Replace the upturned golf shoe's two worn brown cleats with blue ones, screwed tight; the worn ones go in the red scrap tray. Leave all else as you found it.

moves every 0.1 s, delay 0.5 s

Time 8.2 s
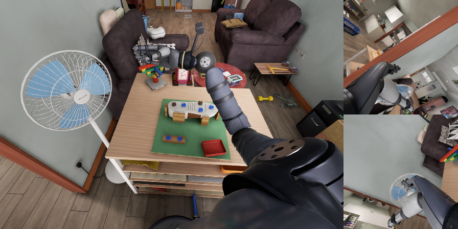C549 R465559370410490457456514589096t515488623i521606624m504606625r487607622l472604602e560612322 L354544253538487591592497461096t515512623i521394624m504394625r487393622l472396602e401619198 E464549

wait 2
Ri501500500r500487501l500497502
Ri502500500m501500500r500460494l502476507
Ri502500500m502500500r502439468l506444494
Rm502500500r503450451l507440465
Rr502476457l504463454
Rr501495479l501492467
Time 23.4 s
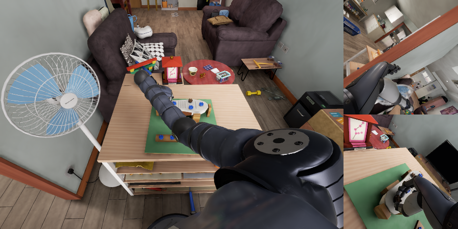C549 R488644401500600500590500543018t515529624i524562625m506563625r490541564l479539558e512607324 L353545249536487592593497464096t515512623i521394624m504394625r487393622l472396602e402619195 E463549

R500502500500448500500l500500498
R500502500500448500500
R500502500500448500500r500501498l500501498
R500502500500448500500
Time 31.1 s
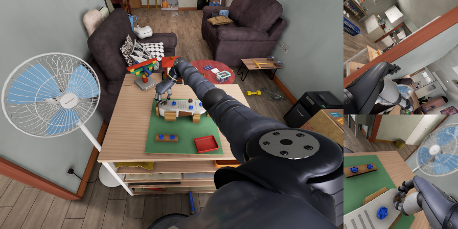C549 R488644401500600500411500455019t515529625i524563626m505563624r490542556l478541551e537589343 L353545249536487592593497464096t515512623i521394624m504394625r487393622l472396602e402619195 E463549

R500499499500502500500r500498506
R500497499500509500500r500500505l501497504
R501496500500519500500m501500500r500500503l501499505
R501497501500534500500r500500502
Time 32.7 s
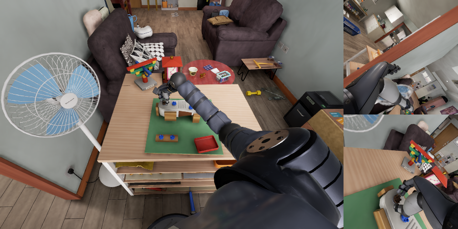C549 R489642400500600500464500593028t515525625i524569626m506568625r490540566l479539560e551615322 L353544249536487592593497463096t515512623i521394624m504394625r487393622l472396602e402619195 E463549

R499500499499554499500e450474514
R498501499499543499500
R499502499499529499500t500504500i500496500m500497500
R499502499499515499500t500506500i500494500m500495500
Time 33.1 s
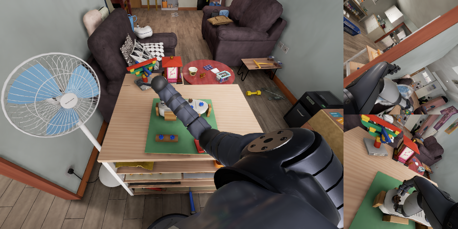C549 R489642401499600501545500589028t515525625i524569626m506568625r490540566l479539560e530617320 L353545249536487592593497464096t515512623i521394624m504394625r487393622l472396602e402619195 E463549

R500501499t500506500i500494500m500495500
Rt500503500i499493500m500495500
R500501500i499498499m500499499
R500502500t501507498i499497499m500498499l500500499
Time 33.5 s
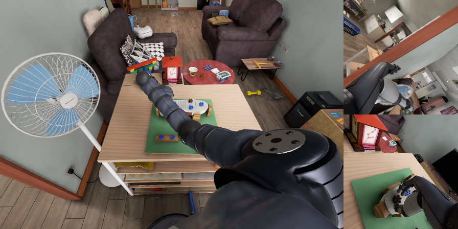C549 R489643401500600500590500545027t515526625i524568626m506567625r490540566l479539560e514607324 L353545249536487592593497464096t515512623i521394624m504394625r487393622l472396602e402619195 E463549

Rt501512496i499496498m500496498r500500497l500500497
R500502499500493500500t501514496i499494498m499494498l501500497
R500502500500485500500r500500497
R501502500500471500500t501512497i499493498r500500497l501501497
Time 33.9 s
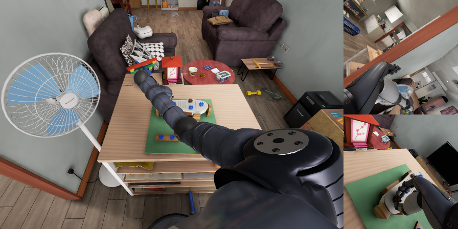C549 R488643401500600500591500541020t515528625i524562626m507563626r490540566l479539560e512606325 L353545249536487592593497464096t515512623i521394624m504394625r487393622l472396602e402619195 E463549

R501502500500458500500t500512497m500495498
R501502500499451500500r500500497e549521491
R500502500499449500500r500500497l500500498
R500502500500448500500
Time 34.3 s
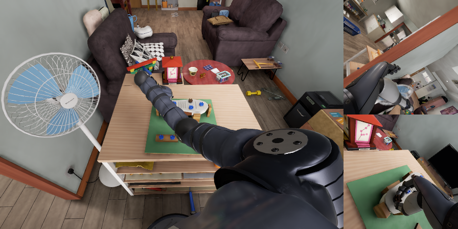C549 R488644401500600500586500550018t515530624i524563625m506563625r491540563l479539557e515609324 L353545249536487592593497463096t515512623i521394624m504394625r487393622l472396602e402619195 E463549

R500502500500448501500t499512497r499501498l500500498
R500502500500449501500
R500502500500449500500
R500502500500448500500m500496499r500501499l500501499
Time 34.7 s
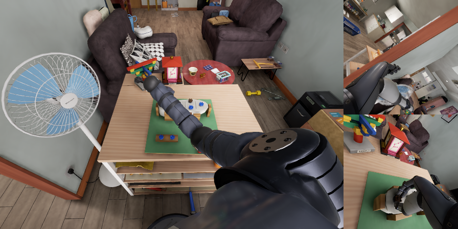C549 R488644401501600500536500593017t516530624i524562625m506562625r491540559l479540554e533617321 L353545249536487592593497463096t515512623i521394624m504394625r487393622l472396602e402619196 E463549

R500502500499448501500
R500502500499449501500
R500502500500449501500r500501499l500501499
R500502500500449501500
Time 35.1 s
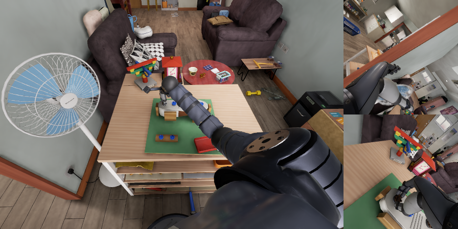C549 R488644401501600500461500592017t515530624i524562625m506563625r490541558l479540552e551615322 L353544249536487592593497463096t515512623i521394624m504394625r487393622l472396602e402619196 E463549

R500502501500449500500
R500502500499453500500
R500502500499457500500
R499500500500464500500
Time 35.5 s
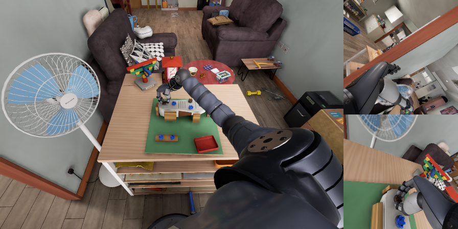C549 R488644401501600500408501540018t514530625i524562625m506563625r490541557l478541551e556606330 L353544249536487592593497464096t515512623i521394624m504394625r487393622l472396602e402619196 E463549

R499497500500480500500
R500492500
R500485500
R500482500
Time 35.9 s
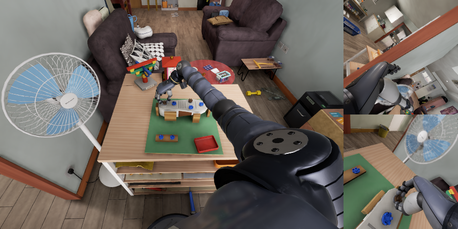C549 R488644401500600500404501471018t514530624i524562625m506563625r490542556l478542551e543594341 L353544249536487592593497464096t515512623i521394624m504394625r487393622l472396602e402619196 E463549

R500483500
R500486500
hold
R500498500
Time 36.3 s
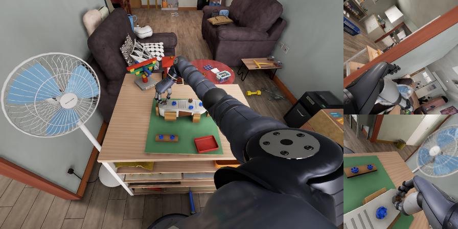C549 R488640400500600500411501455018t514530625i524562625m506563625r490542556l478542551e538588343 L353544249536487592593497464096t515512623i521394624m504394625r487393622l472396602e402619195 E463549

hold
hold
R506500495
R513500489
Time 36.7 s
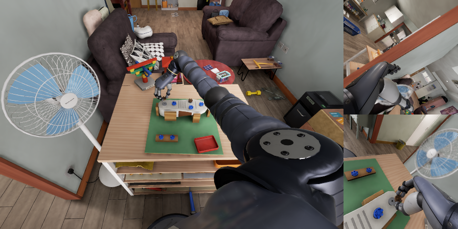C549 R488635401500600500411501455018t514530625i524562625m506563625r490542556l478542551e539587344 L353545249536487592593497463096t515512623i521394624m504394625r487393622l472396602e402619195 E463549

R522500482500501500500
R529500476500502501500
R534500470499502501500
R537500467499502500500t502512497m500495498r500501500
R538501467500502500500
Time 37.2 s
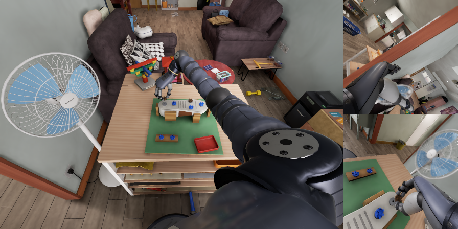C549 R491635398501600500411501455018t514530625i524562625m506563625r490542556l478542551e544590342 L353545249536487592593497463096t515512623i521394624m504394625r487393622l472396602e402619195 E463549

R538502467500502500500
R538507467499502500500
R538512468499503500500
R536518469499503500500
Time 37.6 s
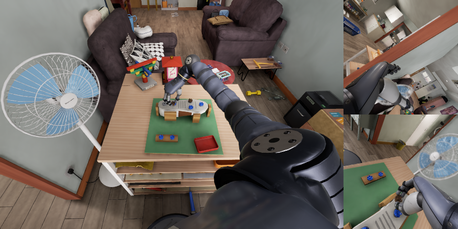C549 R505635386500600500409500458018t514530625i524562625m506563625r490542556l478542551e564598333 L353544249536487592593497463096t515512623i521394624m504394625r487393622l472396602e402619195 E463549

R534523470499502500500
R533527471499502500500
R532528472499502499500
R529526474500502499500
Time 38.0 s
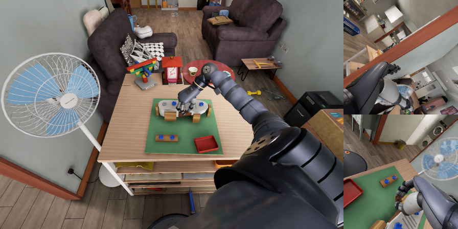C549 R521638372500600501408500461018t514530625i524562625m506563625r490543556l478542551e585599320 L353544249536487592593497463096t515512623i521394624m504394625r487393622l472396602e402619195 E463549

R525522478500502500500
R518517484
R511511490500501499500
R505505496
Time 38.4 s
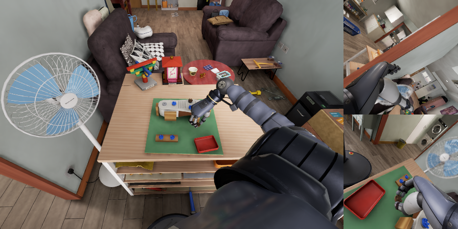C549 R536648359500600500406500465018t514530625i524562625m506563625r490543556l478542551e598600305 L353544249536487592593497463096t515512623i521394624m504394625r487393622l472396602e402619195 E463549

R502502499
hold
R500500500
hold
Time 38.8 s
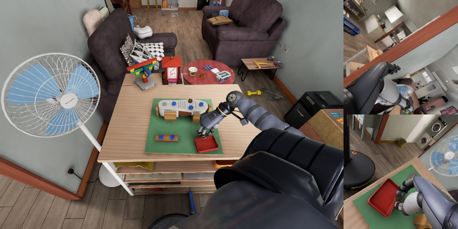C549 R544656352500600500406500467018t514530625i524562625m506563625r490543556l478542551e602601295 L353544249536487592593497463096t515512623i521394624m504394625r487393622l472396602e402619195 E463549

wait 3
R502505496
R503510493
R503513493
R502514495
R501514497499500500500
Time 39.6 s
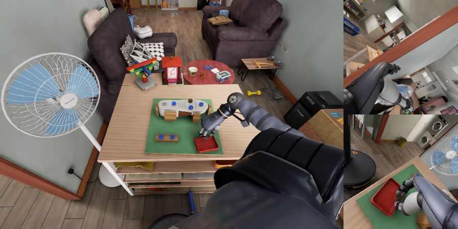C549 R545656351500600500406501467018t514530625i524562625m506563625r490543556l478542551e603601294 L353545249536487592593497463096t515512623i521394624m504394625r487393622l472396602e402619195 E463549

R500512499t501510498i499496499m500496499
R500507500t500503499i500499499m500499499
R500503500t500499500i500501500m500501500
Rt500498500i500502500m500502500
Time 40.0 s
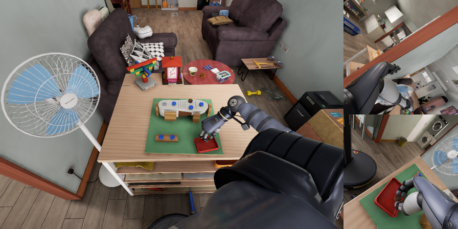C549 R546661349500600500406500467018t514530625i524562625m506563625r490543556l478542551e602602292 L353544249536487592593497463096t515512623i521394624m504394625r487393622l472396602e402619195 E463549

Rt500497500i500503500m500503500
hold
hold
hold
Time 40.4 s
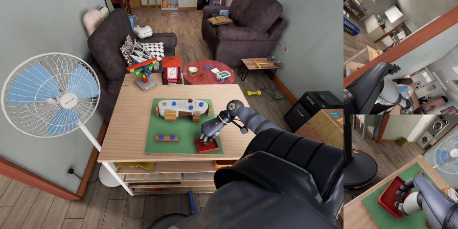C549 R546665349500600500406500467019t514529625i524563625m506564625r490543556l478542551e601604291 L353545249536487592593497464096t515512623i521394624m504394625r487393622l472396602e402619195 E463549

hold
hold
hold
R500493500t501501500r500498503l500499501
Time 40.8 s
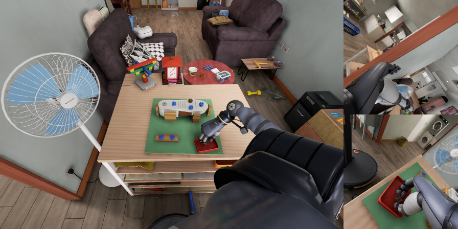C549 R546665349500600500406500467025t514526625i524566625m506567625r490543556l478542551e601604291 L353545249536487592593497464096t515512623i521394624m504394625r487393622l472396602e402619195 E463549

R500484500r500498506l500498505
R496475501r500499504l500499504
R488470502t500497500i500504500m500503500r500500502l501499506
R473478504500499500500t500497500r500500502
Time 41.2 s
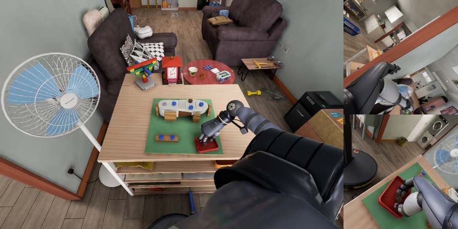C549 R546665349500600500406500467025t514526625i524566625m506567625r490543556l478542551e601604291 L353545249536487592593497463096t515512623i521394624m504394625r487393622l472396602e402619195 E463549

R458490507500498501500l501499504
R451498508500498501500r500500502l500500502e477513525
R451501509500498500500r500500502e472515525
R451501508500498500500
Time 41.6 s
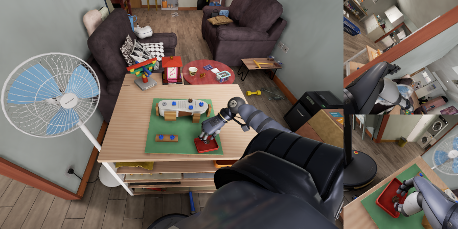C549 R544657349500600500406500467025t515527625i524566625m506567625r490541561l478540555e603601293 L353544249536487592593497463096t515512623i521394624m504394625r487393622l472396602e402619195 E463549

R452500507r500500502
R456500506500499501500
R462500506500498501500
R473501504
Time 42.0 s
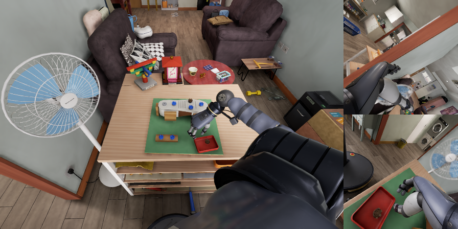C549 R527653352500600500406500465031t514524625i524570625m506570625r490541563l479539559e594605304 L353544249536487592593497464096t515512623i521394624m504394625r487393622l472396602e402619195 E463549

R483501502
R493500501r500499501
hold
hold
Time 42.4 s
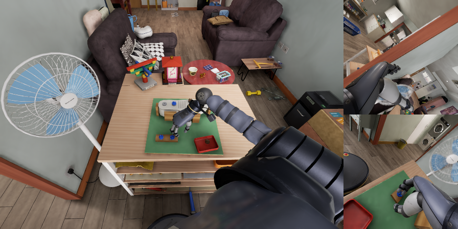C549 R507653355500600499407500462031t515524625i524570625m506570625r490541565l478539559e580610313 L353544249536487592593497464096t515512623i521394624m504394625r487393622l472396602e402619195 E463549

R500500500
hold
hold
hold
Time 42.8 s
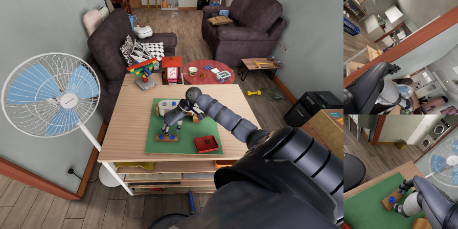C549 R500653356500600499408500461031t515524625i524570625m506570625r490540566l478539559e577611314 L353545249536487592593497464096t515512623i521394624m504394625r487393622l472396602e402619195 E463549

hold
R500502499500502500500
R500504499500505500500
R500506498500510500500
R499507498501513500500
R499509498501515500500
R499509498500516500500
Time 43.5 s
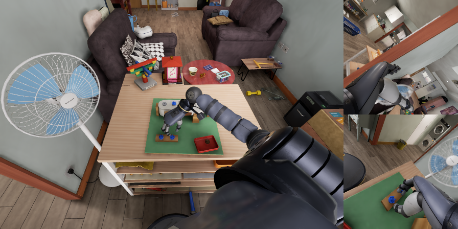C549 R500654356500600499407500463031t515524625i524570625m506570625r490540566l479539559e577612314 L353544249536487592593497463096t515512623i521394624m504394625r487393622l472396602e402619195 E463549

R499508498500513500500
R499506499500510500500
R500509499
R500512499
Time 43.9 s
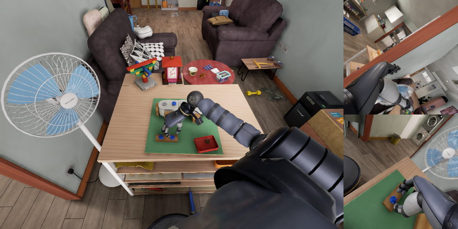C549 R500657355500600500402500480031t515524625i524570625m506570625r490540566l479539559e579613309 L353544249536487592593497463096t515512623i521394624m504394625r487393622l472396602e402619195 E463549

R500511499
R500507500
hold
R500501500
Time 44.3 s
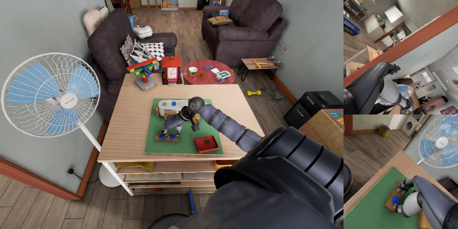C549 R500660355500600500400500495031t515524625i524570625m506570625r490540566l479539559e580615305 L353544249536487592593497463096t515512623i521394624m504394625r487393622l472396602e402619195 E463549

hold
hold
hold
R500500501t500505500i500496500m500496500
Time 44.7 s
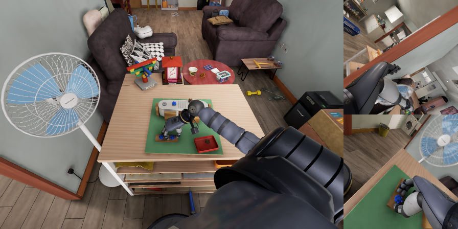C549 R500664355500600500400500495031t515524625i524570625m506570625r490540566l479539559e580616304 L353544249536487592593497464096t515512623i521394624m504394625r487393622l472396602e402619196 E463549

Rt500506500m500495500
Rt500506500i500495500m500495500
Rt500506500i500495500m500495500
Rt500506500i500495500m500495500
Rt500501499i500495500m501500500
Rt500505498i499499499m500499499
Rt501510497i499498499m500496498r500501498l500500499
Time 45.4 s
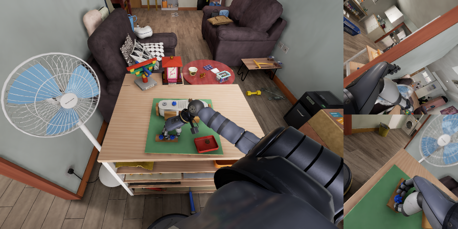C549 R500663355500600500400500495023t515528625i524566625m506565625r490540566l479539559e580616304 L353544249536487592593497463096t515512623i521394624m504394625r487393622l472396602e402619195 E463549

Rt501514497i499497499m499494498r500500497l501500497
Rt501514497i499495499
Ri499494498m500493498r500500497l501501497
Rt501512497r500500497
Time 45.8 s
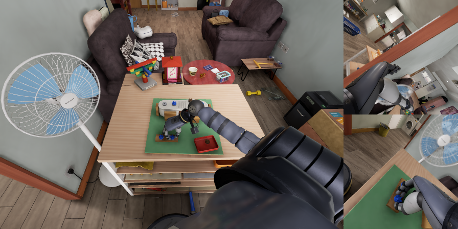C549 R500663355500600500400500495020t515528625i524562626m507564626r490540566l479539559e580616304 L353544249536487592593497463096t515512623i521394624m504394625r487393622l472396602e402619195 E463549

Rl500500498
Rr500500497l500500498
hold
R501500500r499500497l500501498
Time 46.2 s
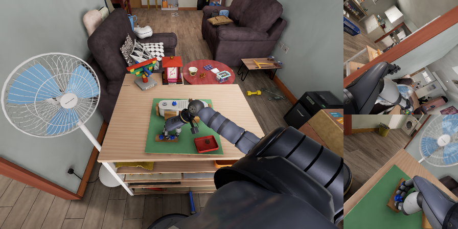C549 R499664355500600500400500495018t515531625i524563625m506564626r491540563l479540556e580616304 L353544249536487592593497463096t515512623i521394624m504394625r487393622l472396602e402619195 E463549

R501496500
R500492500
R500485500r500501499l500501498
R500478501
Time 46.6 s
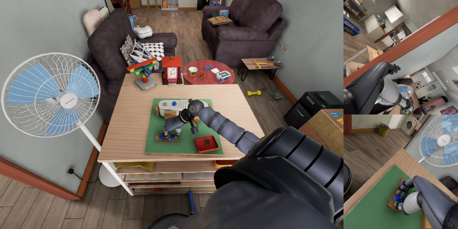C549 R499664355500600500400500495018t515531625i524563625m506564626r491540560l479540554e580616304 L353544249536487592593497464096t515512623i521394624m504394625r487393622l472396602e402619195 E463549

R498469506e499494510
R496462513500498500500m499493497r500501499e494492518
R494460524500493500500e486488530
R491464534500488500500
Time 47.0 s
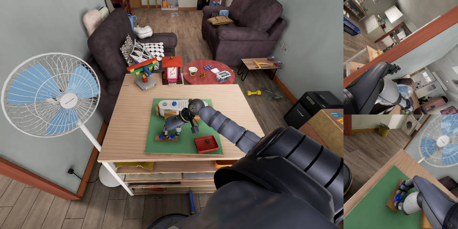C549 R500660355500600500400500495018t515531625i524563625m507564626r490540558l478541552e580615305 L353544249536487592593497463096t515512623i521394624m504394625r487393622l472396602e402619195 E463549

R489471543500486500500r500502499
R488478547500487500500
R487487549500488500500
R487494550500489500500
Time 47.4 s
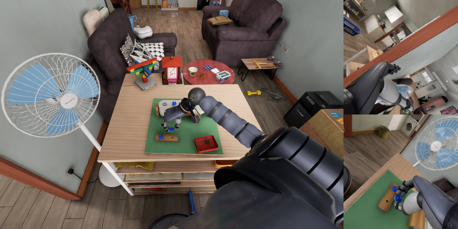C549 R498645361500600500400500490018t515531625i524563625m506563625r490541557l478542551e578611314 L353544249536487592593497464096t515512623i521394624m504394625r487393622l472396602e402619196 E463549

R488499547500490500500
R489501541501491500500
R492501530501494500500
R496500519501496500500
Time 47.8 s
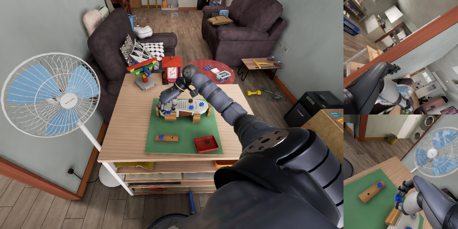C549 R493635380500600500404500471018t515531625i524563625m506563625r490543556l478542551e562603330 L353544249536487592593497464096t515512623i521394624m504394625r487393622l472396602e402619195 E463549

R499500509
R500500503
hold
hold
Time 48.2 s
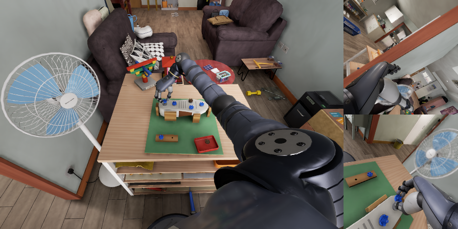C549 R489635398500600499409499458018t515531625i524563625m506563625r490543556l478542551e543591342 L353545249536487592593497464096t515512623i521394624m504394625r487393622l472396602e402619195 E463549

hold
hold
hold
R501506500
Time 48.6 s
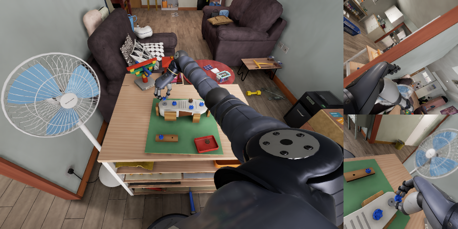C549 R488635400500600500410500457018t515531625i524563625m506563625r490543556l478542551e540588343 L353544249536487592593497464096t515512623i521394624m504394625r487393622l472396602e402619195 E463549

R502513500
R502515500t500512497
R502514500
R501511500
R500508500
R500505500
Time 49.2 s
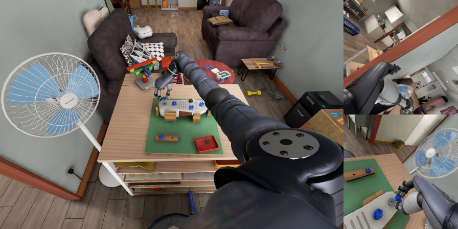C549 R488637400500600500410500457018t515531625i524563625m506563625r490543556l478542551e539589343 L353544249536487592593497463096t515512623i521394624m504394625r487393622l472396602e402619195 E463549

R500504500
hold
R500501500
hold
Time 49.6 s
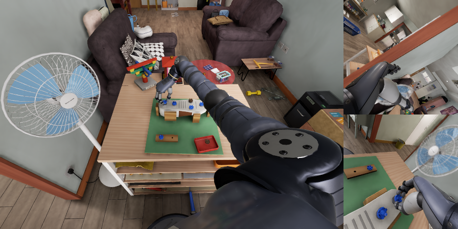C549 R489642400500600500410500457018t515530625i524563625m506563625r490543556l478542551e538590342 L353544249536487592593497463096t515512623i521394624m504394625r487393622l472396602e402619195 E463549

hold
R500501500500508500500
R500501500500518500500
R500501500500533500500
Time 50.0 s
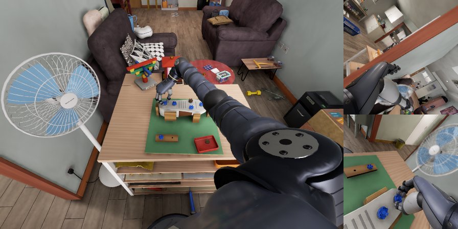C549 R489643401500600500410500457018t515530625i524563625m506563625r490543556l478542551e538590343 L353544249536487592593497464096t515512623i521394624m504394625r487393622l472396602e402619196 E463549

R501502500500545500500
R501501500500550500500
R501501500500551500500
R500502500500551501500
R501502500500551501500e504521480
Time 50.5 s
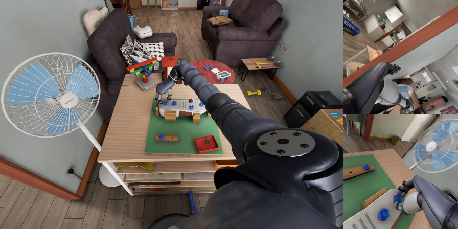C549 R489643401500600500403500474018t514530625i524563625m506563625r490543556l478542551e546597338 L353545249536487592593497463096t515512623i521394624m504394625r487393622l472396602e402619195 E463549

R501501500500552500500
R501501500500553500500
R501502500500554500500
R501502500500554499500
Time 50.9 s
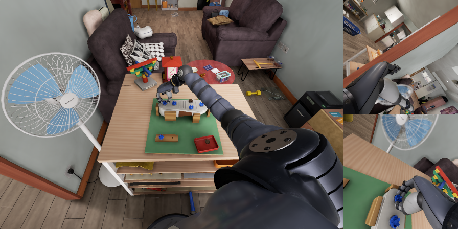C549 R489644401501600500411501546017t514531625i524563625m506563625r490543556l478542551e558607328 L353544249536487592593497463096t515512623i521394624m504394625r487393622l472396602e402619195 E463549

R501501500500554499500
R501502500500555499500
R501502501500555499500
R501501500500554499500
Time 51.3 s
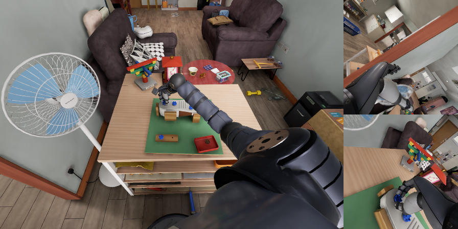C549 R489644400499600499468500595017t514531625i524563625m506563625r490543556l478542551e550615322 L353544249536487592593497463096t515512623i521394624m504394625r487393622l472396602e402619195 E463549

R501501500500553499500
R501502500500552499500
R500501499500537499500
R500501499499516499500
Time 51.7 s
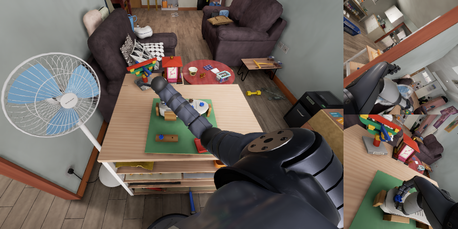C549 R489644401499600500547501588017t514531625i524563625m506563625r490543556l478542551e528615322 L353544249536487592593497464096t515512623i521394624m504394625r487393622l472396602e402619196 E463549

hold
hold
hold
Rt501511497i499496499m500495498
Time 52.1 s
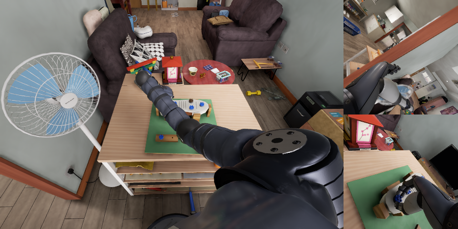C549 R489644401500600500595500531017t514530625i524563625m506563625r490543556l478542551e510603327 L353544249536487592593497464096t515512623i521394624m504394625r487393622l472396602e402619195 E463549

R500500500t500504499i500498500m500498499
Rt500499500i500501500m500501500
R501499500t500498500i500502500m500502500
Rt500497500i500503500m500503500
